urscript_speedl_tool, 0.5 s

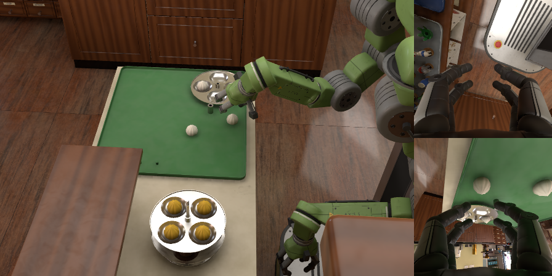R 80 989 1153, -26 82 52, -90 0 -44, 41, tips 19 -29 146, 18 28 146, -18 28 147, -18 -29 147. L 279 1329 782, 0 100 0, 97 0 22, 39, tips 18 27 147, 18 -27 147, -18 -27 147, -18 27 147. Base. Camera 1889, 0 71 71, 100 -1 0

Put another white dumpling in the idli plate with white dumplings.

speedl(in_tool([0.042, -0.003, 0.054, 0.00, 0.01, 0.00]), a=5) # right
rq_move(172) # right
set_thumb([0.000, 0.000, 0.000]) # right
set_index([0.000, 0.000, 0.000]) # right
set_middle([0.000, 0.000, 0.000]) # right
set_ring([0.000, 0.000, 0.000]) # right
speedl(in_tool([0.000, 0.000, 0.000, 0.00, 0.00, 0.00]), a=5) # left
rq_move(176) # left
set_thumb([0.000, 0.000, 0.000]) # left
set_index([0.000, 0.000, 0.000]) # left
set_middle([0.000, 0.000, 0.000]) # left
set_ring([0.000, 0.000, 0.000]) # left
set_base([0.000, 0.000, 0.000])
